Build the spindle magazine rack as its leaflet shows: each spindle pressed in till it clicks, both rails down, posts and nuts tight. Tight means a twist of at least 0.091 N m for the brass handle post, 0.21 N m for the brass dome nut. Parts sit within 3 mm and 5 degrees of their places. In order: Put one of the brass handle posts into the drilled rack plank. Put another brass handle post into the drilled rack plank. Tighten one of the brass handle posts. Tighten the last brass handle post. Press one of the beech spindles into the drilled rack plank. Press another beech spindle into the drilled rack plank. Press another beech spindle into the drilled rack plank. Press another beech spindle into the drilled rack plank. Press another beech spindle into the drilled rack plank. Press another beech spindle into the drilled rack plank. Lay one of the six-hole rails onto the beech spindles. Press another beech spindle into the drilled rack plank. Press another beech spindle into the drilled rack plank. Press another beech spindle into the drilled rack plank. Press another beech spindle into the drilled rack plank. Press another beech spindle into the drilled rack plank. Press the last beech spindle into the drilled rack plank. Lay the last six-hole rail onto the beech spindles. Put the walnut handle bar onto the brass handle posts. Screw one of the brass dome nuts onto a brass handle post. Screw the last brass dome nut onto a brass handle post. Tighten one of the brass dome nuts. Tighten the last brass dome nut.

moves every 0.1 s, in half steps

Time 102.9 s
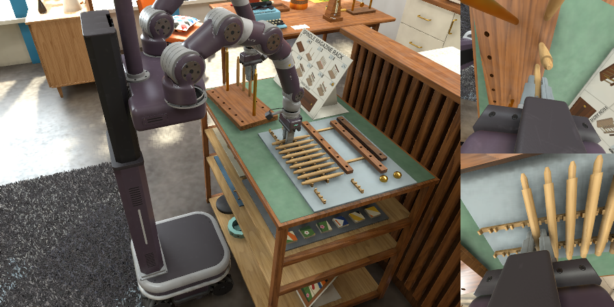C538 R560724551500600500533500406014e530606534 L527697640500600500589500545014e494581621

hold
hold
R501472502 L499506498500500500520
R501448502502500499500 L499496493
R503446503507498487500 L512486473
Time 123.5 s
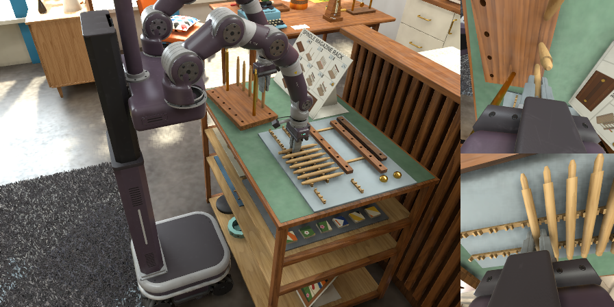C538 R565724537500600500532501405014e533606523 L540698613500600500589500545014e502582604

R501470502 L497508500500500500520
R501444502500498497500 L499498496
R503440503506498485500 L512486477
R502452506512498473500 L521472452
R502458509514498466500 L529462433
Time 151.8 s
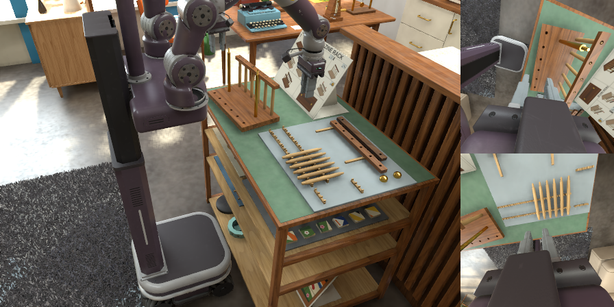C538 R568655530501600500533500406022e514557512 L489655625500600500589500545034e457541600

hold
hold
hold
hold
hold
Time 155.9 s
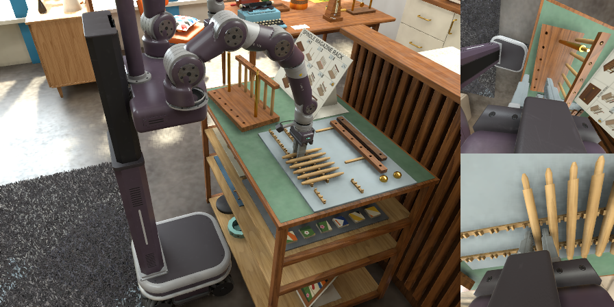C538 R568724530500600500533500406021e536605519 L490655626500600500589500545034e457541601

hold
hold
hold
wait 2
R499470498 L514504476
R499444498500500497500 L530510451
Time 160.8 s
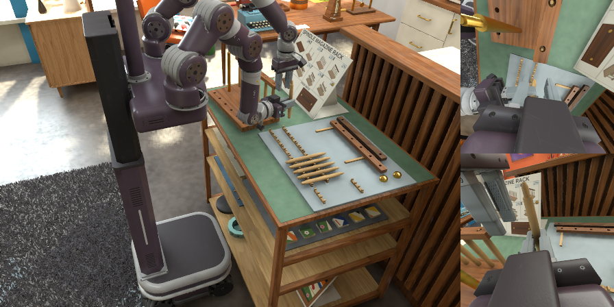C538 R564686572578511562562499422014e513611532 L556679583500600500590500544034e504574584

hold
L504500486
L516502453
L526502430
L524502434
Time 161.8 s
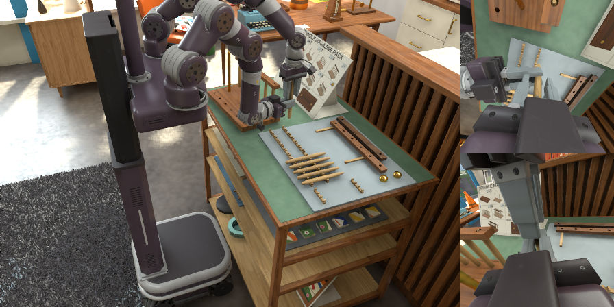C538 R564686572578511562562499422014e513611532 L562680569500600500590500544028e507579577

hold
hold
L496498501
R498498501500500497520
hold
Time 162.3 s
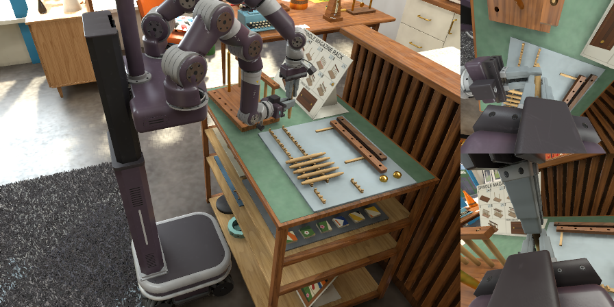C538 R564686572578511562562499422028e513611532 L562681569500600500590500544014e507580577

hold
R497498500500500500500
R489496493
R467494475
R457494463498500501500 L492498509
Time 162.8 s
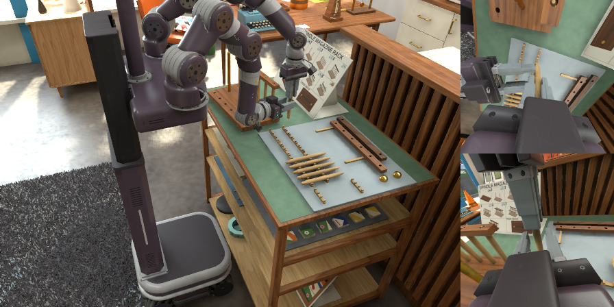C538 R560685569578512562562499422034e513610532 L562680569499600500590501544014e507580577

R476500463493504508500 L479498532
R501508469487506516500 L460496553
R514514466480510523500 L434492561
R516516462478510528500 L412488553
R515514458477512529500 L396490530
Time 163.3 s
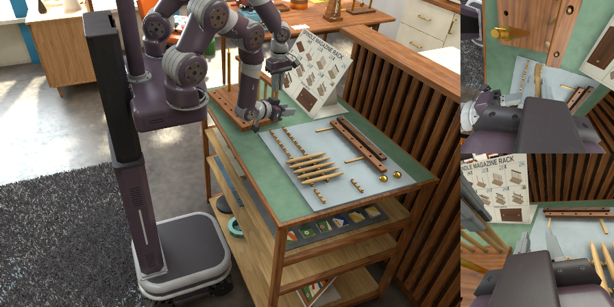C538 R561689559577534553557498418034e514601528 L547679582500600499590500544014e501570584

R513514456478512530500 L388494508
R513514456478510530500 L384496496
R513516456481510531500 L388498500
R513516456481512531500 L391500521
R512514457481512531488 L404500546
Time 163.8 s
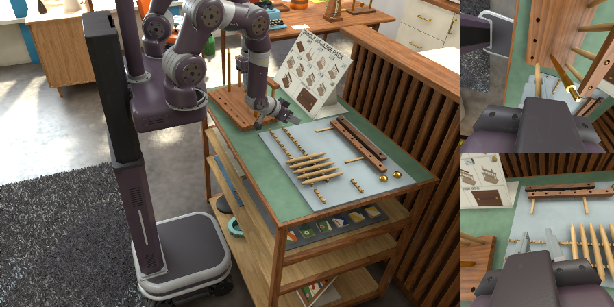C538 R565693548569562537550497413034e517590523 L519679585500600500590500544014e489559585

R510514458481510533500 L421500574
R510512458482510532500 L439500590
R509512457482512532500 L445500601
R509512457483512534500 L449498600
R509512457485510535500 L448498601
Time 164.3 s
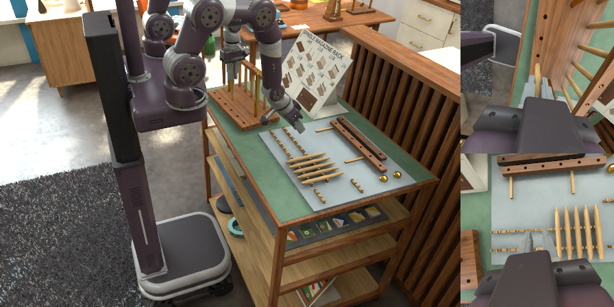C538 R568697537550584521542497409022e521582518 L504679609500600499590500544014e481556600

R509512457485510535500 L449498603
R509514457486510534500 L449500603
R507516461486510534500 L449500603
R506520462486508534500 L450498601
R504524463488508536500 L452498597
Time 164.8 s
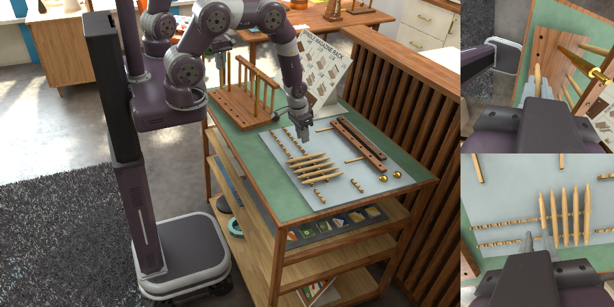C538 R570702527522597506535498407022e528583515 L492679635500600499590500544013e472556616

R502530468489506534500 L458498582
R500538474491504533500 L468498562
R497544484493502523500 L482498532
R497540493496502514500
R497524497 L498498501
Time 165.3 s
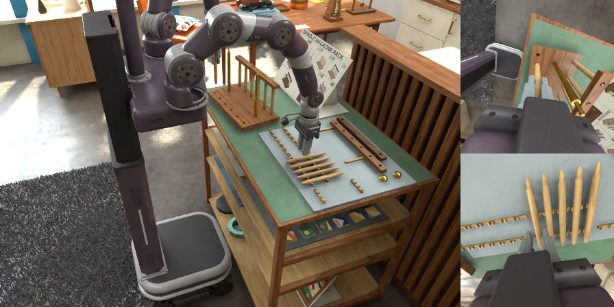C538 R571712523500600500533500406022e536594514 L486679646500600500590500544013e467557624

hold
hold
hold
R497520500 L492516509
R496540498 L487534518
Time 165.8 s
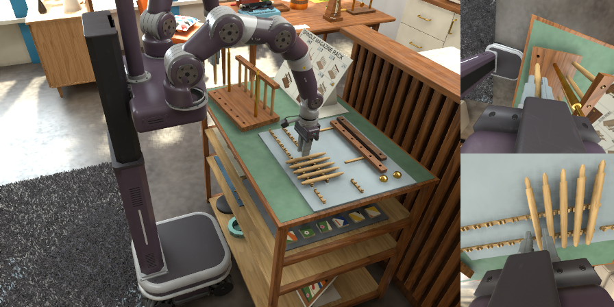C538 R570716522500600500533500406022e536596514 L485681647500600500590500544013e468558625

R497544500503500500500 L489548519
R499532498 L493550511503500500500
R499524498 L495544504
R499518498 L497536500
R499510498 L499530498
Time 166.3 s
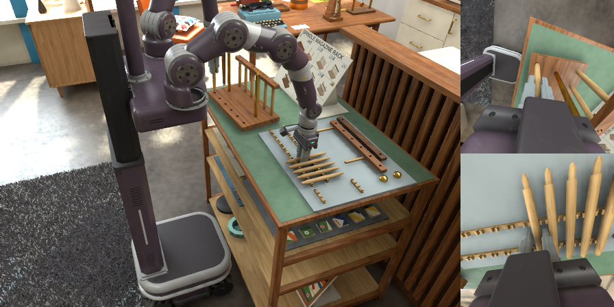C538 R570723522500600501533501406022e538604514 L484693650499600500590501544013e471568632

R499504498499500498478 L499528498
L499524498
L499520498
L499514498
L499516498
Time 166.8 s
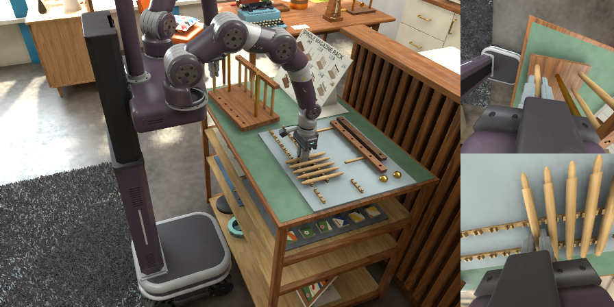C538 R570724522500600500533500406014e538605514 L484697649499600501590500544014e472572634

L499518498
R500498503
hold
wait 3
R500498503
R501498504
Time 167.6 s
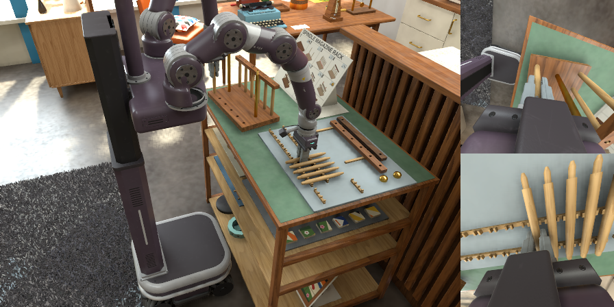C538 R570724522500600500533500406014e538605514 L484697649499600501590500544014e472572634

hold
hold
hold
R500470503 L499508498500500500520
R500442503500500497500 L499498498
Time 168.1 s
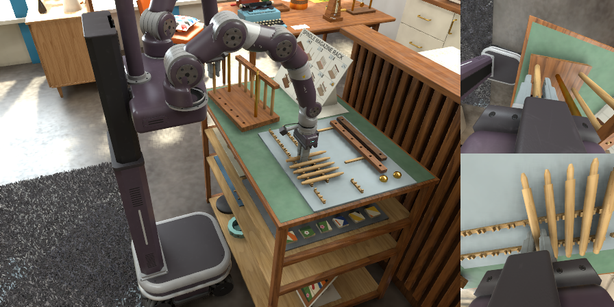C538 R571720523501600500533500405014e538603514 L484698649499600501590500544034e473573634

R501436504504500486500 L498494501
R501446504509500473500
R502452512511498466500
R502454519511496463500 L499496493
R503460529510494464500 L513490474
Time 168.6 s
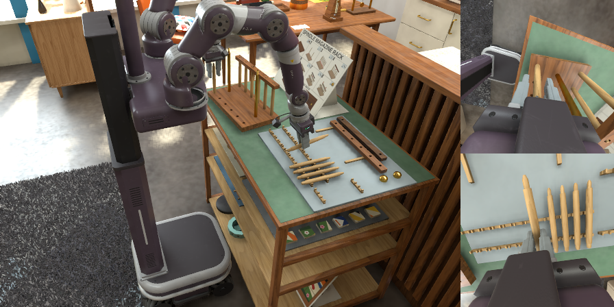C538 R572706526527596508534498406014e530588514 L484696649499600501590500544034e472572633

R499470531509494467500 L524482453
R498476530511492468500 L530470438
R496482534513492472500 L530460432
R494486538513492472500 L533452430
R494486543515490470500 L537444424
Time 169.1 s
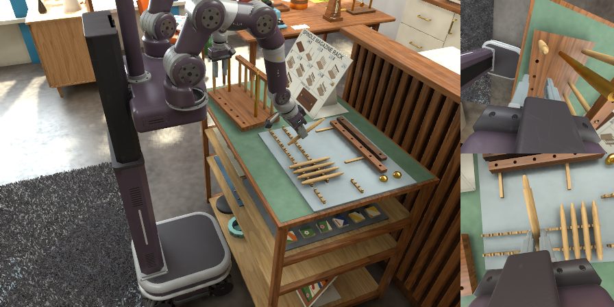C538 R571701536551584520540497408014e522586516 L493687633499600502590500544034e476564620

R495484545515488467500 L539440417
R493484546515488467500 L541448411
R493484546517490466500 L545462405
R493484546519490467500 L548478400496500498500
R492484547519490467500 L550488399
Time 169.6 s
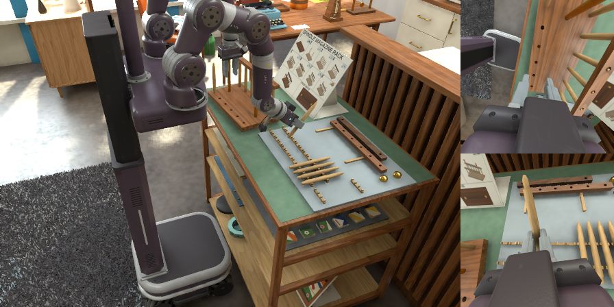C538 R570697548570562536548498412014e518592521 L504677609499600502590500544034e478555601

R491482546518488468500 L550496399
R491482546519488467500 L550498399
R489482544521490468500 L552498399
R489482547522490470500 L561498410
R489480547522488470500 L580498436
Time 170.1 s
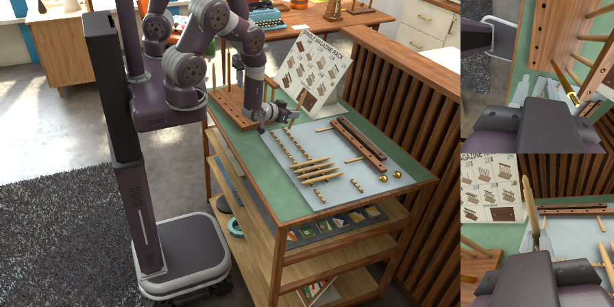C538 R568692559579536550554498416014e515603526 L517677587499600502590500544034e485557586

R488482546522488470500 L594498473
R486482547523490468500 L604498509
R488482546523490471500e478558508 L605500529e529520510
R487484538520490477500e484550505 L606502530e555544517
R487486526515494483500 L598506511e555548507
